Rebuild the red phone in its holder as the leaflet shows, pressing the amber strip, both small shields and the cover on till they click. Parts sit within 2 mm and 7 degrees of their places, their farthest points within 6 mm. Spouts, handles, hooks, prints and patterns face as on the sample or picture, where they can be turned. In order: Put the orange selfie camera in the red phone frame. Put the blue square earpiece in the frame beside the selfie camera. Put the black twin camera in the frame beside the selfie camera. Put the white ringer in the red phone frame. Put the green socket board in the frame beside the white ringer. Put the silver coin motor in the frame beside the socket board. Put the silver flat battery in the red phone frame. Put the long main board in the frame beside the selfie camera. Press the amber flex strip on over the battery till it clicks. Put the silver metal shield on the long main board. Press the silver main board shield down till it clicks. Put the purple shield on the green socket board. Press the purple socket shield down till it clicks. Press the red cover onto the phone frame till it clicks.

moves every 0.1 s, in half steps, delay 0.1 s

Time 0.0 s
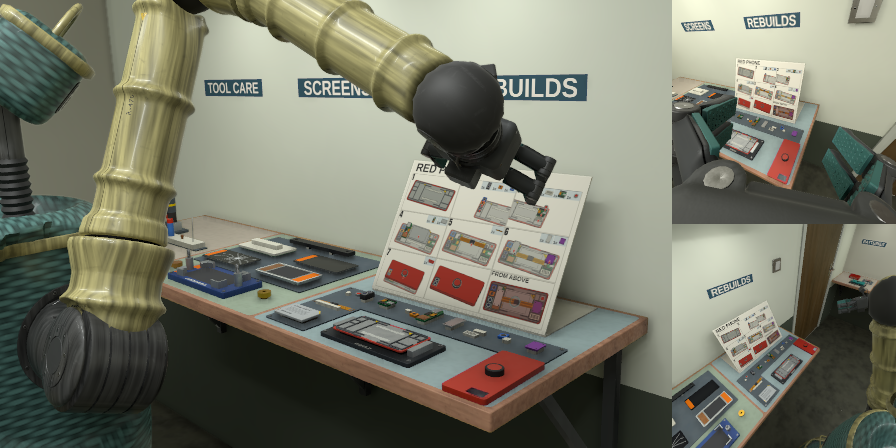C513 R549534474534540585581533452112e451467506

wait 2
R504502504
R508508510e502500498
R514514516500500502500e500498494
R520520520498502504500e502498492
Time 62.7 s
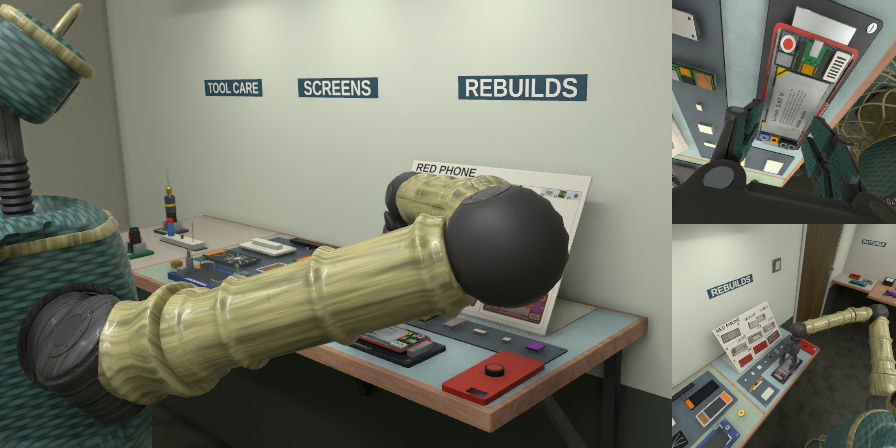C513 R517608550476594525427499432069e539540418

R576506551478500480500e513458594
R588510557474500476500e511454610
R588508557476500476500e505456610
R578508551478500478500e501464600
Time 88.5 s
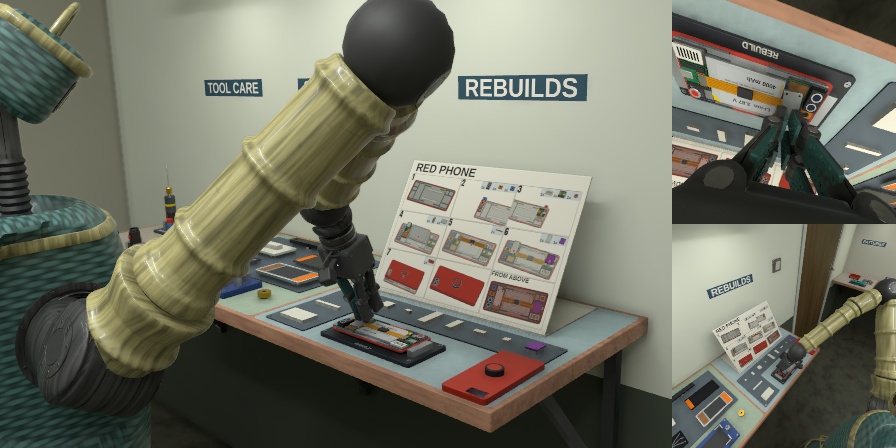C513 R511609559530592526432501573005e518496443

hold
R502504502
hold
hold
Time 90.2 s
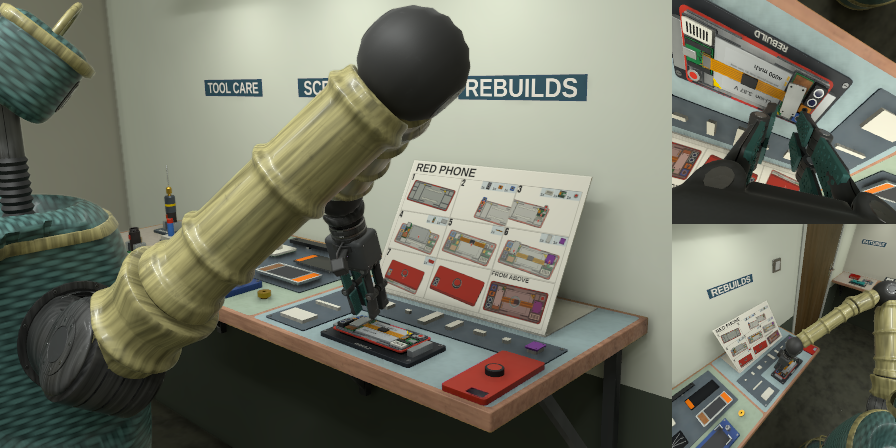C513 R512607561520595525422500562027e521500440

hold
R498504502
R500508500
R500508500
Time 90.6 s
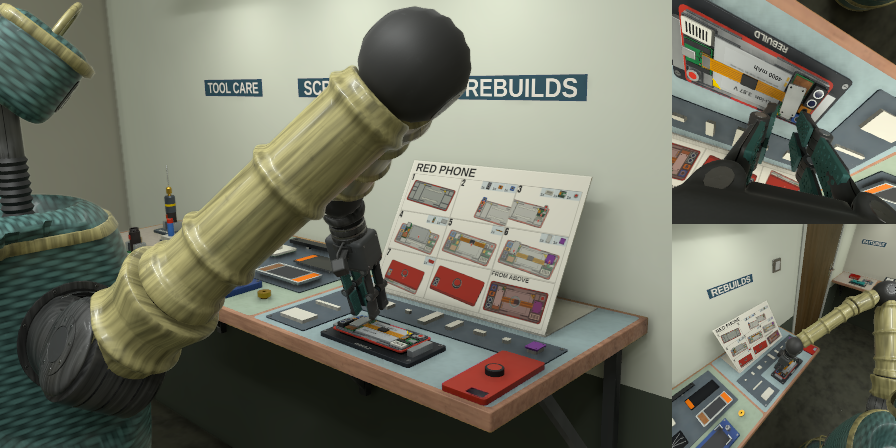C513 R512608561520595525422500562027e521500440

R498508500498502498500
hold
R498502502500500500500
hold
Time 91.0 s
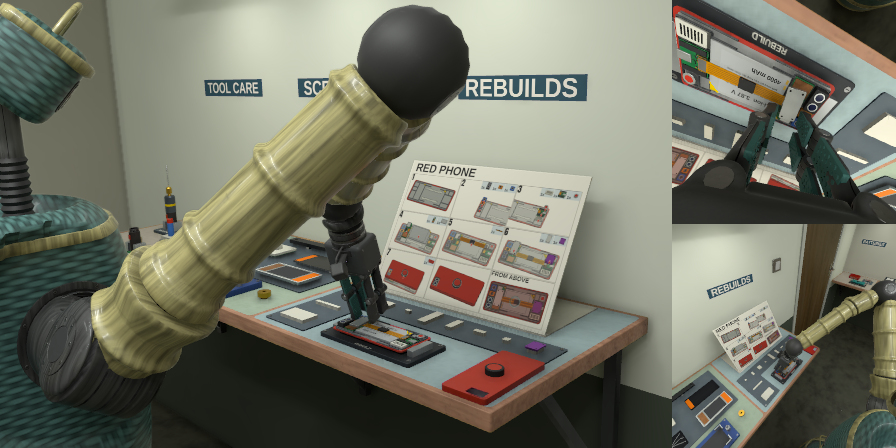C513 R511609561520595524422501563027e521500442

hold
R500500500500500500484
hold
R500500500
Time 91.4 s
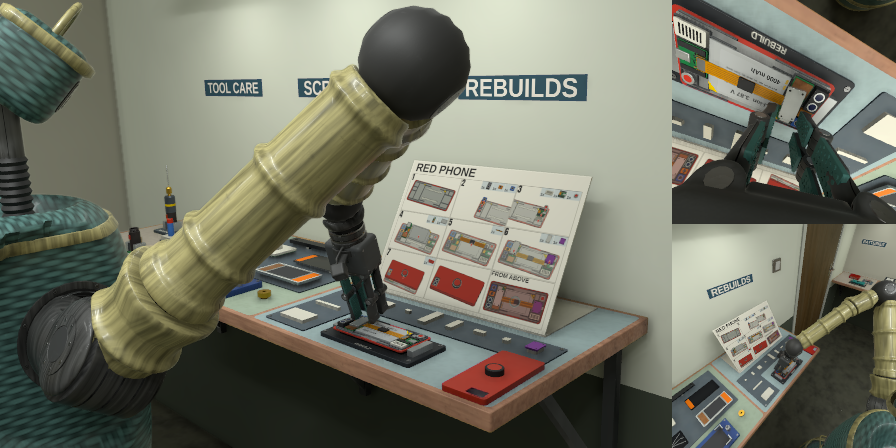C513 R512610561520595524422500563021e521500441

hold
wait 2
R500498500
R500496500
R500494500
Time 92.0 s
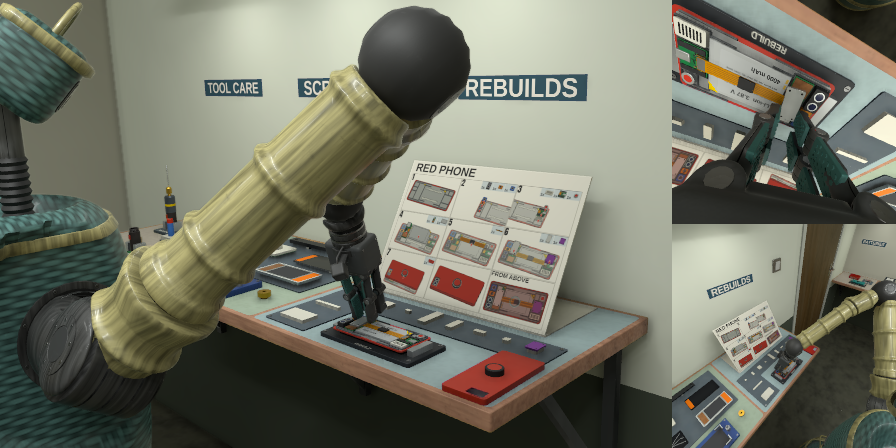C513 R512609561520595524422500563020e521500441

R498494500
R498496500
hold
hold
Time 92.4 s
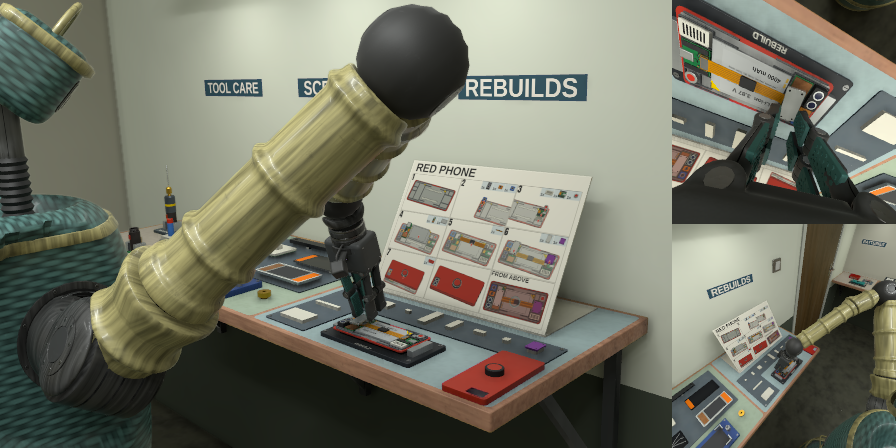C513 R512608561520595524422500563020e520499441

R500500500500504500500e502504502
R500500500500508500500
R502502500500514500500
R502504500500520500500
R500504500500516500500
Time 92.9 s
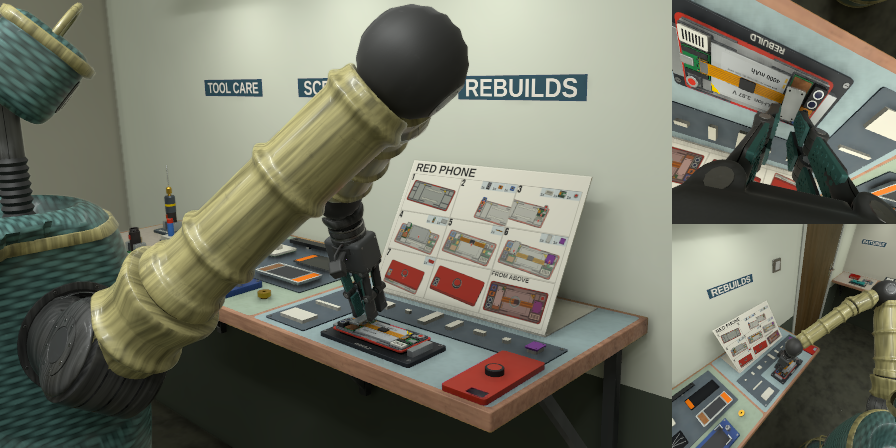C513 R512609560522595523427500569020e519498443

R500502500500510500500
hold
R500500500
hold
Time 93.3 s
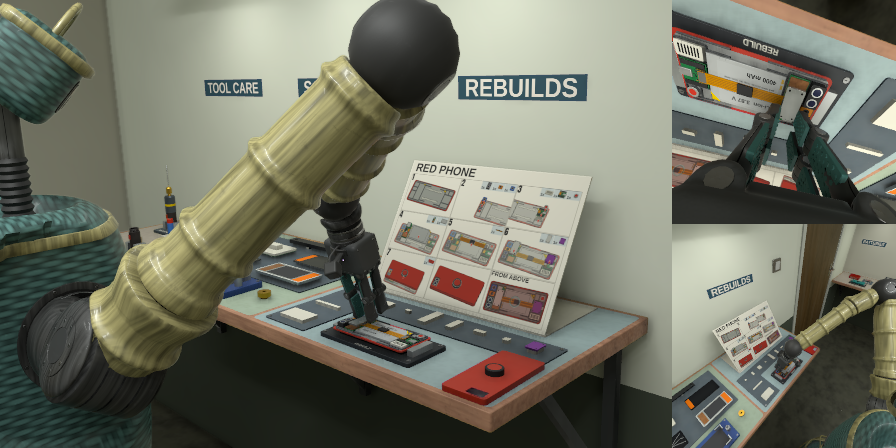C513 R512609560523595521432500573020e519497444

R500502500500500498510
R500502500500500498506
hold
hold
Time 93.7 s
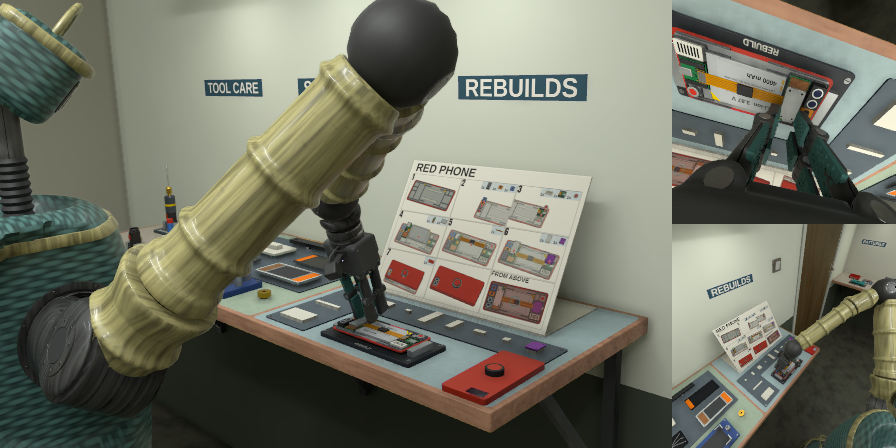C513 R512609560524595521432501573020e518497445

hold
hold
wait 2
R498498500
R498496500
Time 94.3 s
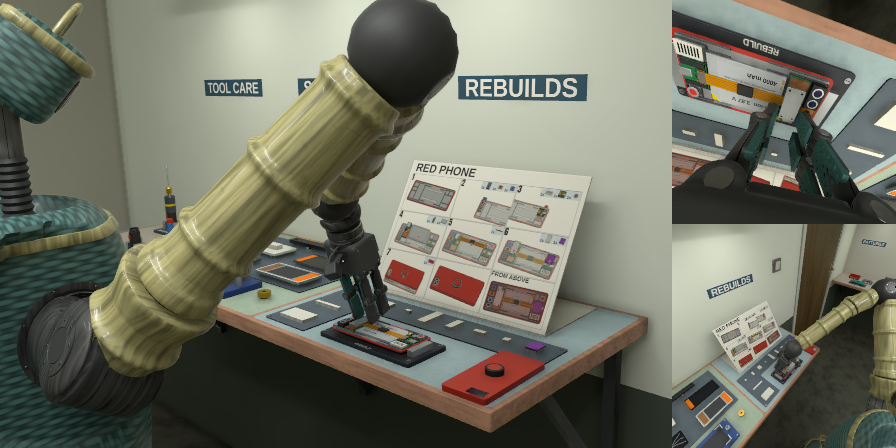C513 R512609560524595521432501573026e518496444

R496494498
R496494498
R496494498500500500482
hold
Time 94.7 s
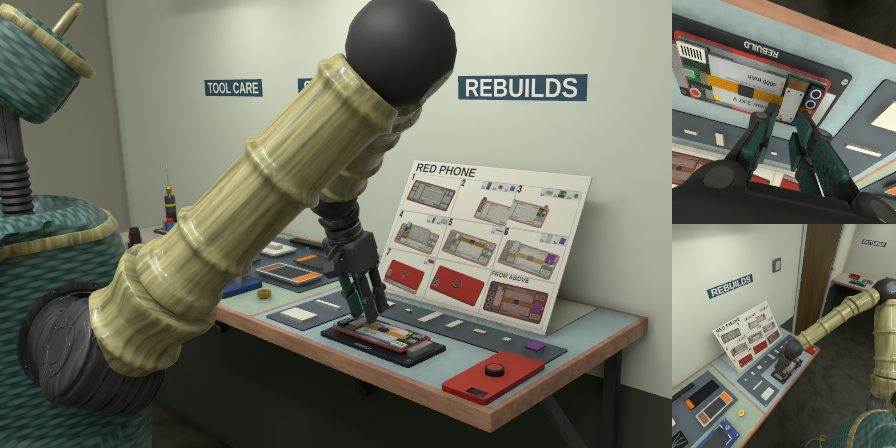C513 R511608560524595521432501573026e518496444

R500500500
R500502500
hold
hold
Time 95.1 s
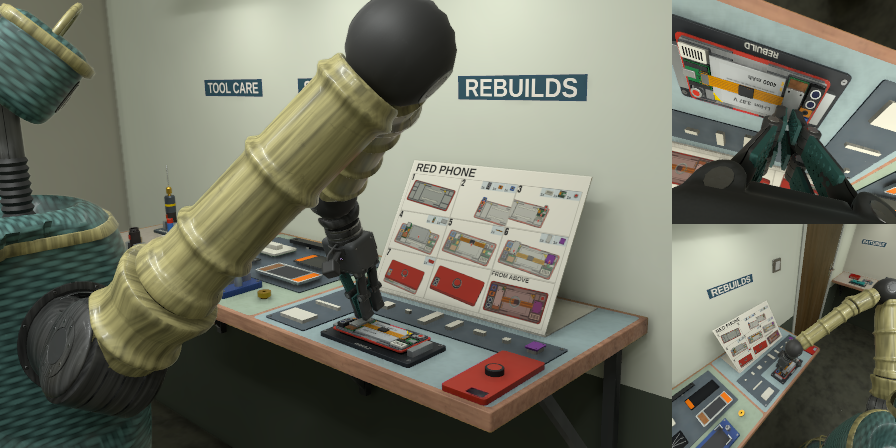C513 R511608560524595521432501573006e518496444

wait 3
R500504500
R500510500e508508502
R500514500
R500520500
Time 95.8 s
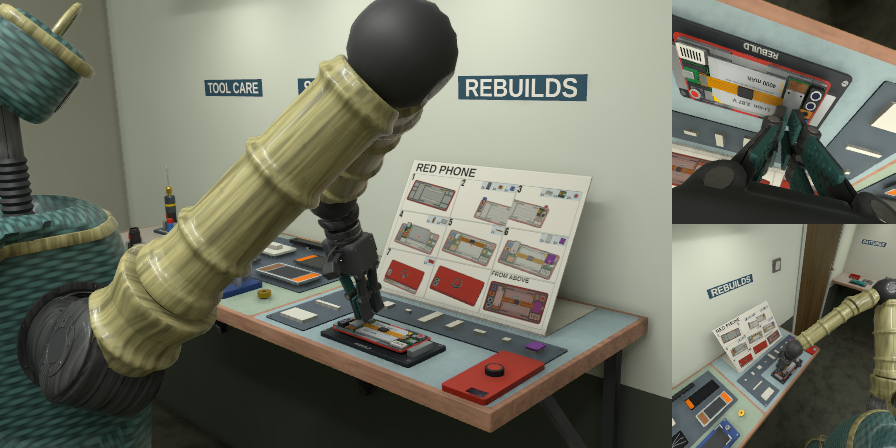C513 R511609560524595521432501573006e518497444

R500524502
R500526502
hold
R502524500
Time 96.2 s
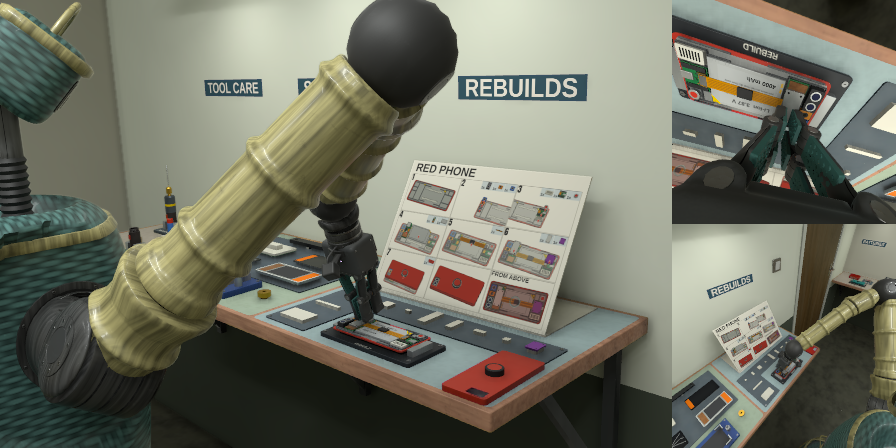C513 R511609560524595521432501573006e518497444

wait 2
R502518502
R502510500
R504498500
R510488498
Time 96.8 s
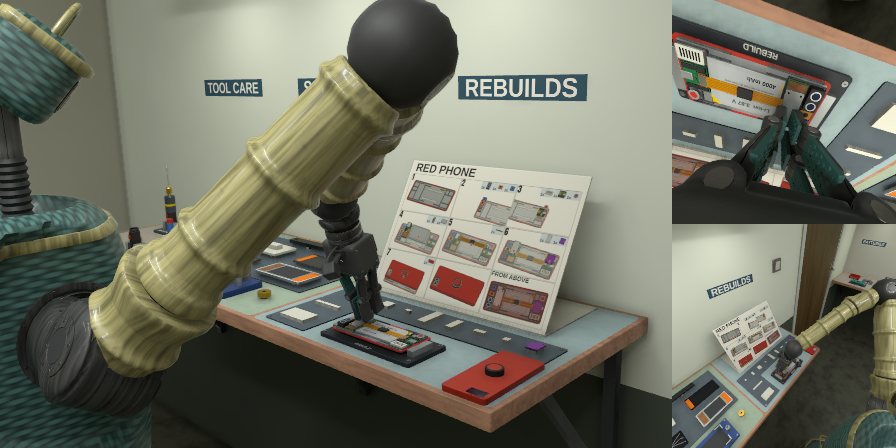C513 R511609560523595521432501573006e518497444

R530484488e506512470
R552490478502500498527e512524454
R576496469502500498500e514532442
R590498463502500496500e515538434
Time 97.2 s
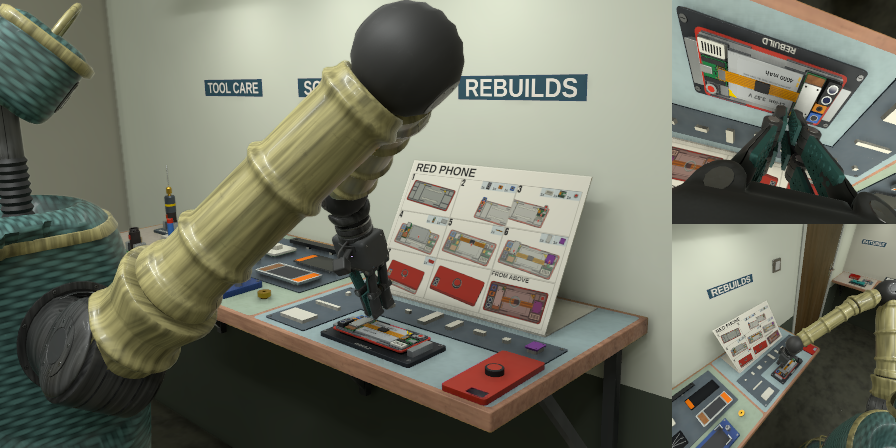C513 R520607556524595522432501573012e520501434

R596498459504500496500e515542432
R596498459504502496500e513542436
R598500461502502496500e510542444
R598500461502500496500e508542448
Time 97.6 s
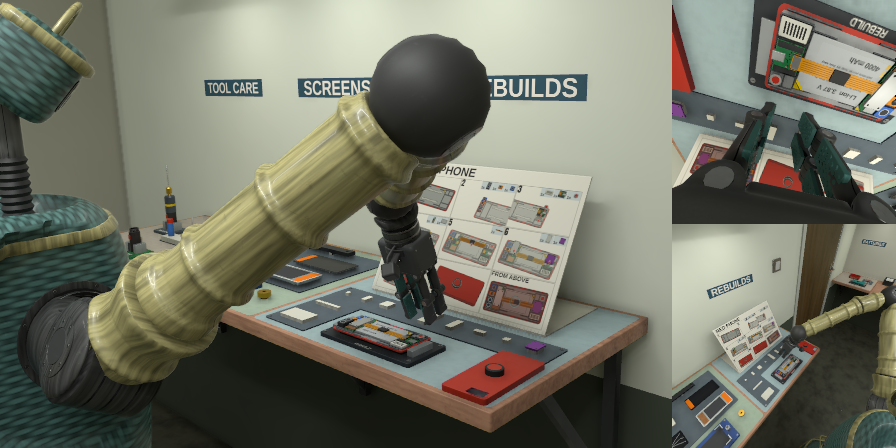C513 R541607548526594524432500574033e524511420

R596498461502500496500e506540450
R596498459502500494500e506538456
R596498459502500494500e506538460
R596498461e506536466
